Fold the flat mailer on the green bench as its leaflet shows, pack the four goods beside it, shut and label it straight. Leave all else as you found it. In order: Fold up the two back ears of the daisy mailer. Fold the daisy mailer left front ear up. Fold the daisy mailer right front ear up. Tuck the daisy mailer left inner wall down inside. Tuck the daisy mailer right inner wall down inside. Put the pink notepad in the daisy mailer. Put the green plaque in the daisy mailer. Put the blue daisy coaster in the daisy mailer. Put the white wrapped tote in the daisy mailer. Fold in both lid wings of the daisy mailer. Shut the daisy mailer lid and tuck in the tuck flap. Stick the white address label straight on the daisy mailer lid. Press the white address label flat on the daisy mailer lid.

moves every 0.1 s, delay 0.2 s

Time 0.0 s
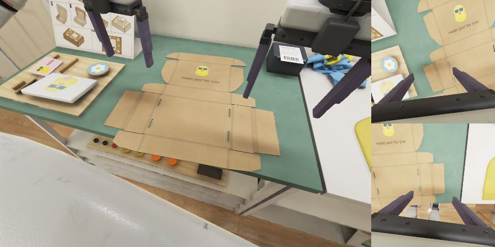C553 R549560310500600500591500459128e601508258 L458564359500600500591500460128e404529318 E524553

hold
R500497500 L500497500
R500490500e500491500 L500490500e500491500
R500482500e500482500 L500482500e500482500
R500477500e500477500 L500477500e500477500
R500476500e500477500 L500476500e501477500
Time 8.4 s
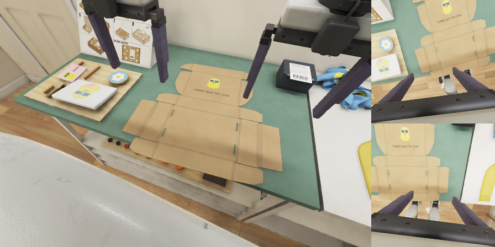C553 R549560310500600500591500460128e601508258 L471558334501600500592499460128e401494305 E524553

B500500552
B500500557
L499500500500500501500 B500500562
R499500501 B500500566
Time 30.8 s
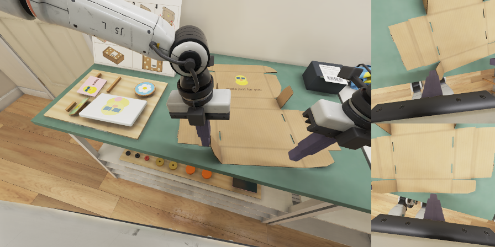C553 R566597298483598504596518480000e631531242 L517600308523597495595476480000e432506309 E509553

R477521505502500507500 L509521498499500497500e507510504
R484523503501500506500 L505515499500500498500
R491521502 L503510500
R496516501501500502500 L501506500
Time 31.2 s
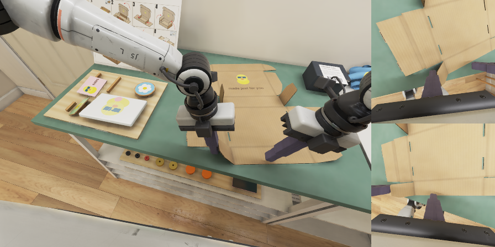C553 R556605300473596505594528480000e630536245 L522608307528596494594471480000e435511310 E509553

R498510500
hold
R500501500e499495502
R500500501e499496502
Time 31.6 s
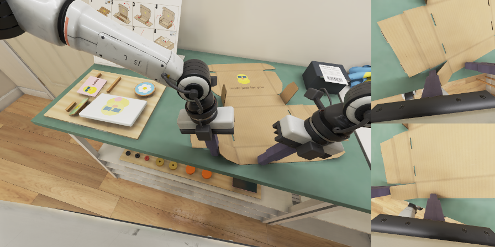C553 R555610300471595506593530480000e630538246 L522610307528596494594471480000e436512311 E509553

hold
hold
R513486512501500499500 L494487513503499502500
R527475524501500498500 L489476528507498504500
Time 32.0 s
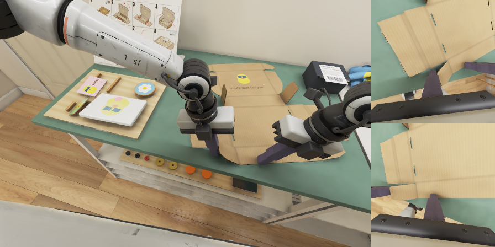C553 R555610300471596506593530480000e630536246 L522610307528596494594471480000e436512311 E509553

R536479530502501496500 L497482539509498505500
R541491530503501495500 L509498544510498506500
R545498530504501495500 L517511545509498506500e536504501
R545500530504501495500 L519516541508498505500e536510501
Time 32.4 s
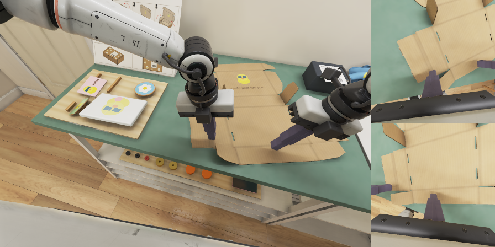C553 R569602312476597509595526480000e631534245 L522604322522597506596480480000e439508309 E509553

R545500530504501494500 L512512525506499503500
R545500531504501494500 L504505509
R544501530504501494500
R544505529504501494500
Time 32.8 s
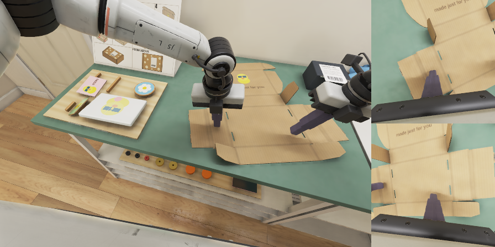C553 R589602325483597515596520480000e630534246 L527608333516598514597487480000e449510310 E509553

R543514528504501496500e496502510
R538519525503501497500e495504511
R523514515e496504509
R508506505e499501502
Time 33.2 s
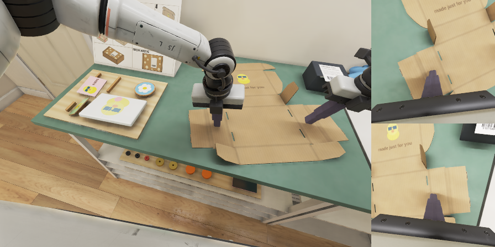C553 R607607337489597519597515480000e628535250 L527608334517598515597486480000e449510310 E509553

R500501501501500499500
hold
R500500500
hold
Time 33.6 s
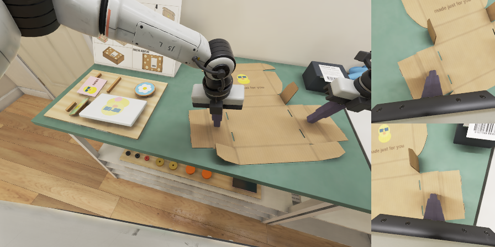C553 R609608338490597520597514480000e628535251 L527608333517598515597486480000e449510310 E509553

R500503500 L500503500
R500509500 L501510500
R500511500 L501511500
R500507500 L500506500
R496504498 L496504501
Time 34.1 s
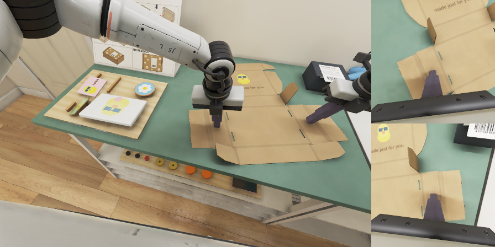C553 R609611338490597520597514480000e628536251 L527611333517598514597486480000e450512310 E509553

R489504493 L488504503
R482504489 L481504506
R479505488 L478504507
R478505488 L479504507
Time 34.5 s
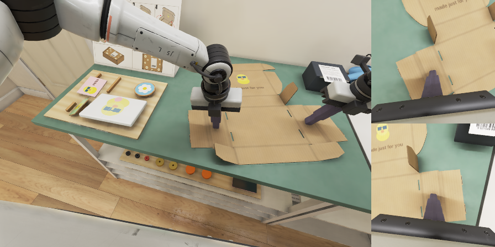C553 R607611337491597521597514480000e629536249 L524611334517597515597486480000e446512311 E509553

R478505487 L479504507
R478505486 L479504506
R478505487 L479504506
R478505487 L480504506
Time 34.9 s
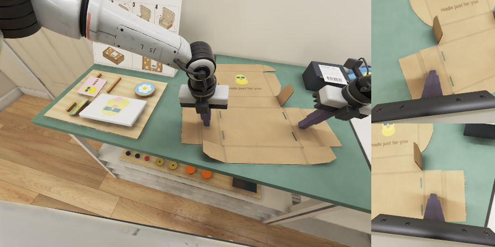C553 R599611332491597521597513480000e630536247 L516611337518597515597485480000e438511311 E509553

R477505487 L480504507
R477505487 L480505507
R477505486 L480505506
R481505489 L484504505
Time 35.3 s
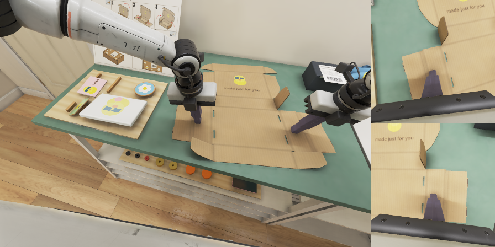C553 R590611328491597521597513480000e630536247 L509611340517597515597486480000e432511310 E509553

R489505494
L496504501
hold
R497504498
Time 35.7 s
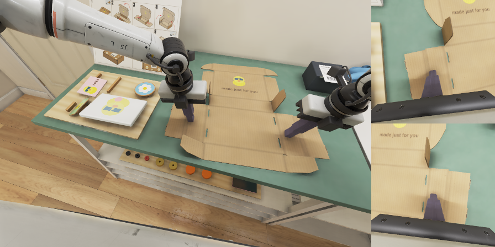C553 R585611325491597521597513480000e630536247 L504611341517597515597486480000e429511310 E509553

R494504497 L495504502
R488505496 L489504504e495499499
R487505496 L488505504e494500499
R491505496 L492505503e496500499
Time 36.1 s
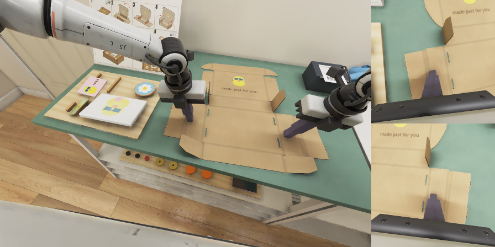C553 R583611324491597521597514480000e630536247 L503611342517597515597486480000e428511310 E509553

R495501498 L495500501
R497492498 L497492501
R490489492498499502500 L491487493498500500500
R476492480496498505500e502495497 L480489479495500498500
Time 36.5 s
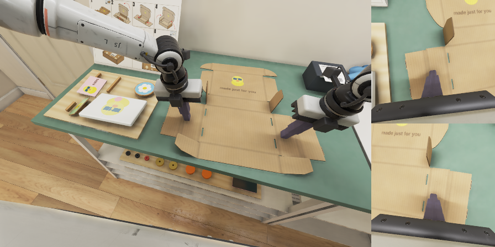C553 R581609323490598520597514480000e629536247 L501609342517598514597486480000e426510309 E509553

R465498471494498508500e501497498 L472495468492501496500
R462500469494498509500 L472497463491501496500
R462502468494498509500 L479496459491501496500
R463502468494498508500 L488496455491501497500e474500488
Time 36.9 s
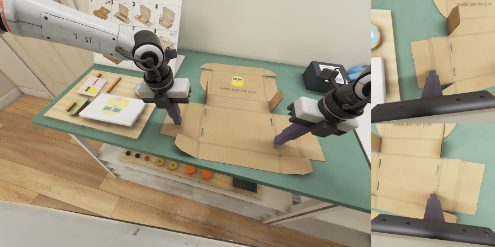C553 R568607312480597513596522482000e630535246 L491606330522598505596480481000e412509304 E509553

R471506476495498506500 L494497464493501498500e485499492
R486513489497499504500 L498498483496501499500e495499497
R497514498 L500499496
R501508500
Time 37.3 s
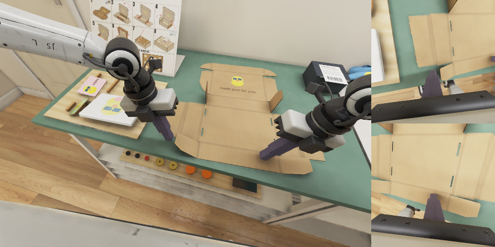C553 R556610303472596506594529482000e630537247 L487604316525597496595474482000e404509301 E509553

hold
hold
hold
hold
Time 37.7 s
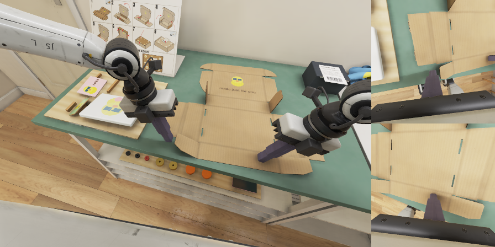C553 R556611303471595506594530482000e630538247 L487605316525597495595474482000e404509301 E509553

R501508500 L505500499
R501510500 L509500498
L509500498
R501510500 L509498499
L514489498
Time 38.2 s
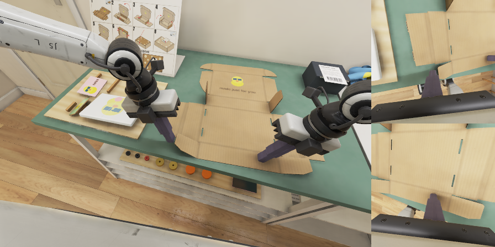C553 R556611303471595506594530482000e630538247 L489605315525597495595474481000e406509302 E509553

L522481497
L529482495500500502500
L531487494501500503500
L532493493501500503500e537488506
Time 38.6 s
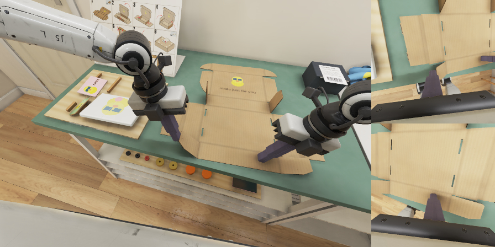C553 R556611303471595506594530482000e630538247 L496599314525597495595475481000e413505304 E509553

L532497492500500502500
L533503493
L532510494499500498500
L528517495499500495500
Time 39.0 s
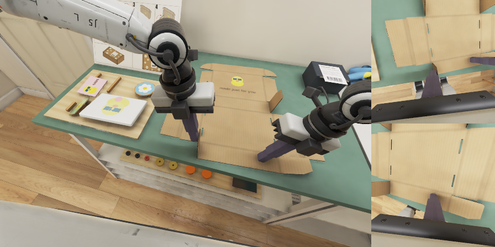C553 R556611303471595506594530482000e630538247 L510596311520598496596479481000e429502307 E509553

L523522496499500494500
L516523498499500495500
L510521499499500496500e507510504
L505516500500500498500e506506502
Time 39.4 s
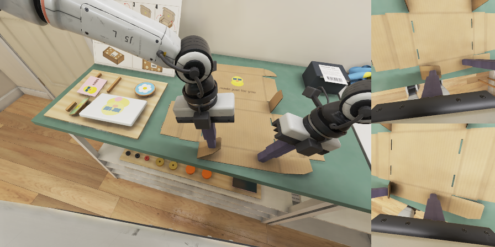C553 R556611303471595506594530482000e630538247 L521604308526596495595473482000e436508310 E509553

L503511500e505503501
L501506501e502503501
hold
hold
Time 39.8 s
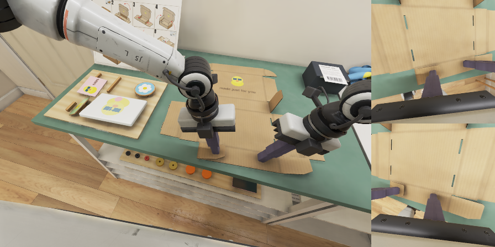C553 R557611303471595506594530482000e630538247 L523609308529596495594471482000e437510310 E509553

hold
L491491495495490500500
L482478490491480499500
L478471488489476499500
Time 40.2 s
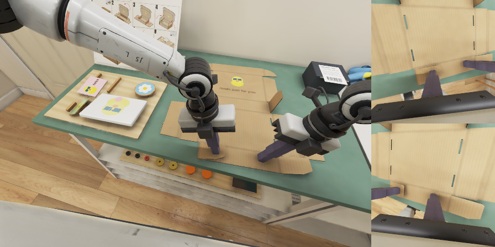C553 R556611303471595506594530482000e630538247 L521608307529596494595471488000e435509310 E509553

R502507500 L482472489489476499500
R510494498499500499500 L495479495489477499500e485487492
R520480495 L510487503488477499540
R532479494500500499500 L523496509488476500540
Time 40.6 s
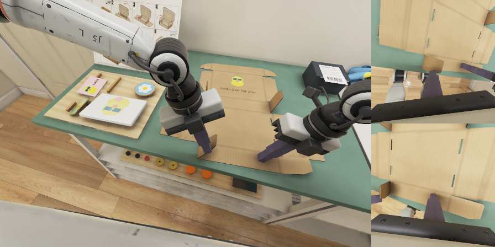C553 R558610302471596505594529482000e630537246 L515596303534593490591469527000e424502305 E509553

R541488492 L530504513489476500540
R546495492500500499500 L529509518490477499540
R546497491 L523511523490477499540
R545498491 L519512526490476499540
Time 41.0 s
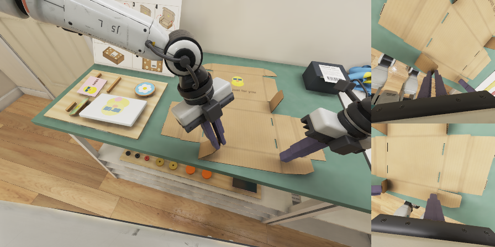C553 R574604299472596505594528482000e634535232 L526597308539591487575477562032e432504308 E509553

R544501492500500498500 L519512527490476498540
R536509494 L520512528490476498539e516512504
R524517495499500499500 L520511529490476499500
R511519497 L521511530490476499500
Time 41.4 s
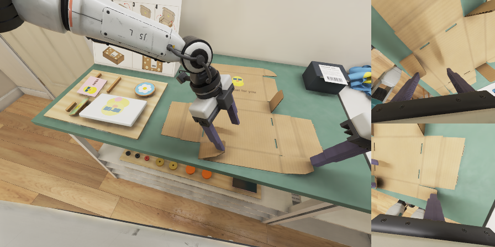C553 R592604295474596506595527482000e636534221 L534602320544589488548488587110e438511310 E509553

R501515500500500499500 L520512529491478499500
R498509501 L512514519495486499500
R499503500 L504517507
L500519501
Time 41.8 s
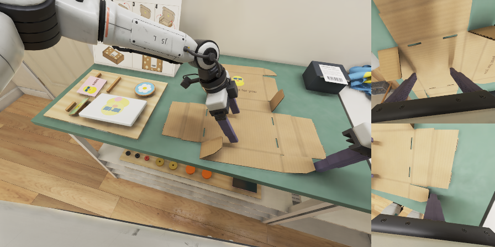C553 R595611295474597505595526482000e636535221 L542607331548587490520501598110e446517312 E509553

L499519499
L499518499
hold
hold
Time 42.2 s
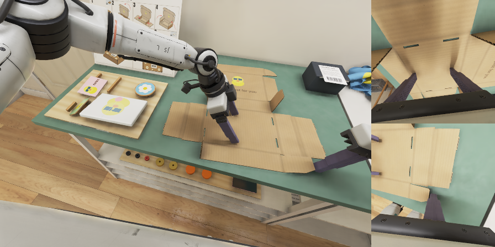C553 R595611295475597505595526482000e636535221 L543610332550586490519500598110e446520313 E509553

hold
hold
hold
R501501503
hold
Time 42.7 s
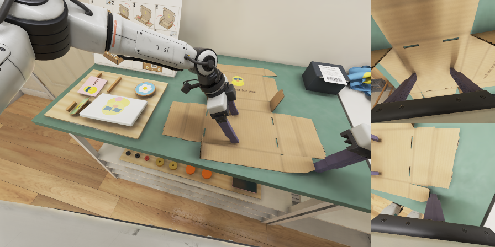C553 R595611295475597505595526482000e636535221 L543610332550586490519500598110e446520313 E509553

R501502503
hold
hold
R501501501
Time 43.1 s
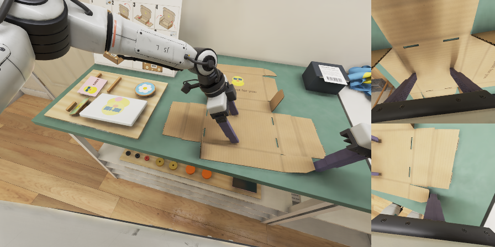C553 R595611296475597505595526482000e636535222 L543610332550586490519500598110e446520313 E509553

R501501502
R500500506500499500500
R498499507500498500500
R496499505
R496497503
R495492503
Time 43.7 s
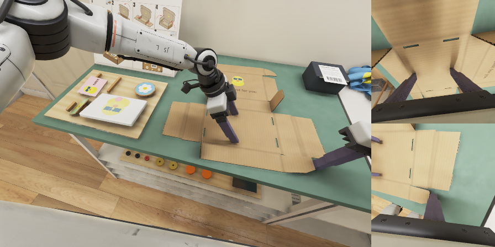C553 R594610297475597505595526483000e636536224 L543610332550586490519500598110e446520313 E509553

R493488503
R490484504e500495505
R486483505e500495507
R482483505e499496510
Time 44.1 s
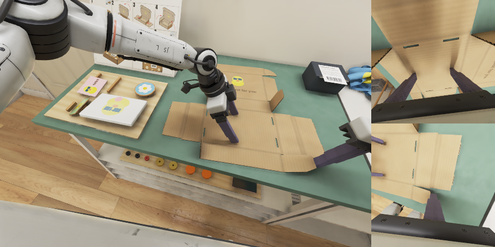C553 R593606298475597505595525483000e636534225 L543610332550586490519500598110e446520313 E509553

R477485505499500500500e499497514 L499518499
R472488506499500498500e496497521
R469491506499500497500e495496525
R468495505499500498500
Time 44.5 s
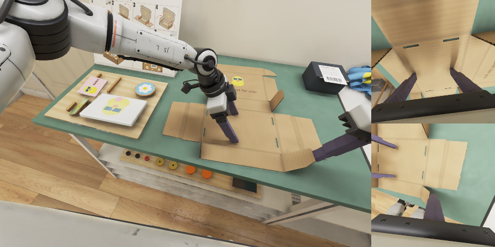C553 R585598299476597505595524483000e635533231 L543610332550586490519500598110e446520313 E509553

R468501505
R468507506
R470513507500499503500
R474520506501500506500
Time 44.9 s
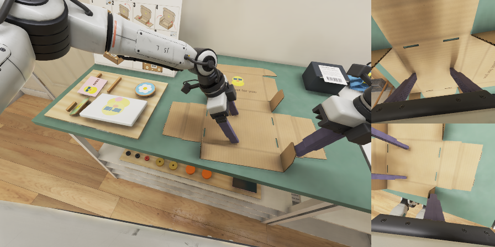C553 R571597301479598504596521483000e632532242 L543610332550586490519500598110e446520313 E509553

R480524505501500506500
R488524504501500505500
R494520503500500503500
R498514502
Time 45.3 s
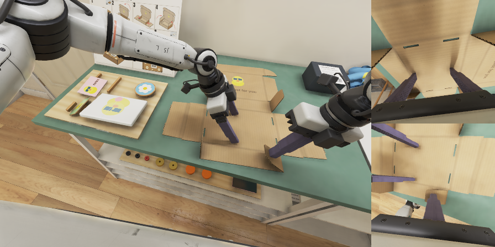C553 R560605303473596505595527483000e631536246 L543610332550586490519500598110e446520313 E509553

R499509501
R500505501
R500504501
hold
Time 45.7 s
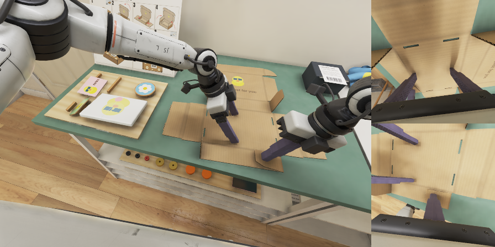C553 R559609303471596505594529483000e630538246 L543610332550586490519500598110e446521313 E509553

hold
R493488506498511499500e496492510
R487472511496522498500e493484518
R485460513495526497500
R486461512495525497500
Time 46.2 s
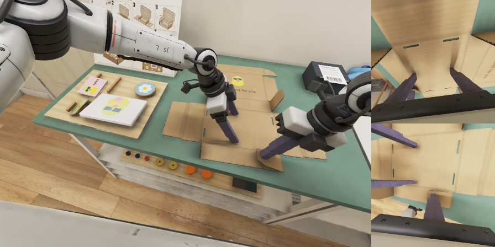C553 R556603305474596507591527468000e629534250 L543610332550586490519500598110e446520313 E509553

R487480512495525497500
R487499512495526497540
R488497511495526497540
R491485509496526498540
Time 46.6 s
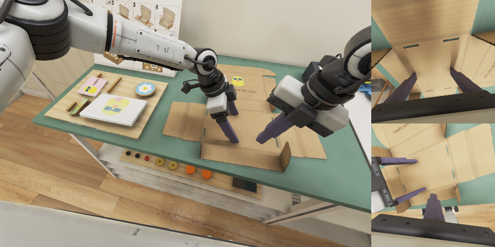C553 R550593310482598509573519434000e623529261 L543610332550586490519500598110e446520313 E509553

R503483503496526498540
R515488497495526497540
R526495492495526497540
R533501489496525497536e512494481
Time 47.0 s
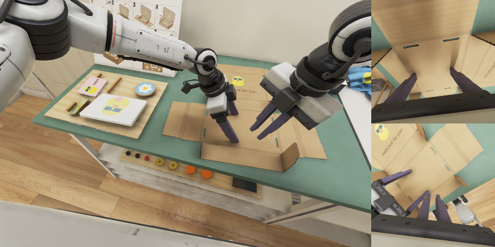C553 R550587310490599508542511410039e620525264 L543610332550586490519500598110e446520313 E509553

R536504487495525497500
R536504487495526497500
R536505486495526497500
R533504487495523497500
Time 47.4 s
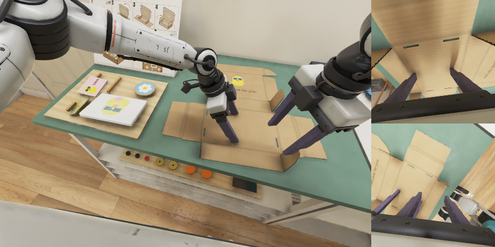C553 R565587304497600504505504400075e626524255 L543610332550586490519500598110e446520313 E509553

R521503492497514498500
R508502498499505499500
hold
hold
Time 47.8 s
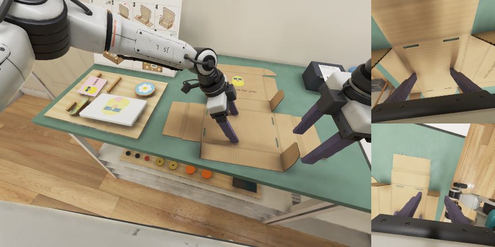C553 R574588300500600501482501402075e629525249 L543610332550586490519500598110e446520313 E509553

hold
R499505503
R498511503
R499525502
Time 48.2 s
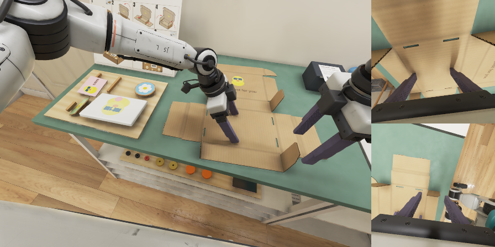C553 R573588301500600501483501402075e629525250 L543610332550586490519500598110e446520313 E509553

R500534503
R503521515
R505501526
R505489530
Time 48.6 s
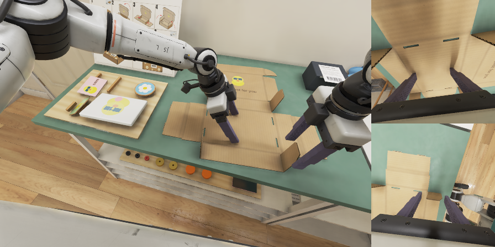C553 R573598303500600500483500401075e628528252 L543610332550586490519500598110e446520313 E509553

R505488530e492491513
R506491532 L498519496500502502500
R507496533
R507502534
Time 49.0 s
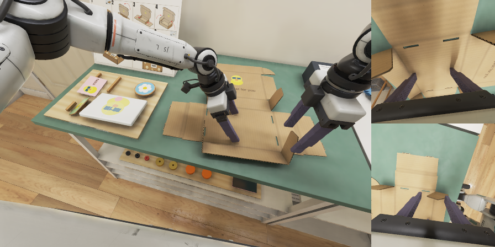C553 R575593314500600499483499402075e624525258 L543609333551586491517500598110e446520313 E509553

R507508533
R506514530
R505517525 L498515495500502502475
R504513515 L500496492
